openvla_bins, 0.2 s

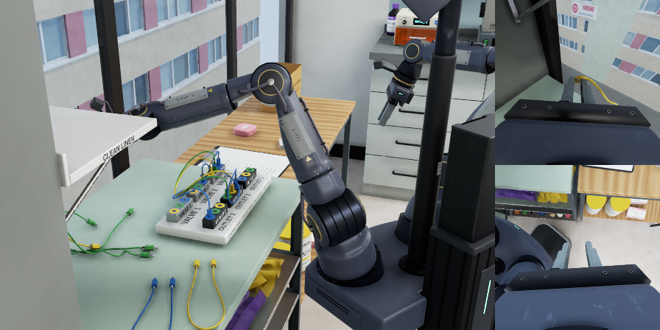R 407 -137 1745, -36 83 43, 17 -39 90, 30. L -447 -13 1356, -91 40 -6, -22 -38 90, 12. Base. Camera 788, -1 -92 -40

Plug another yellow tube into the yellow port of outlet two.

128 128 128 128 128 128 70 126 136 130 128 128 128 0 128 128 128
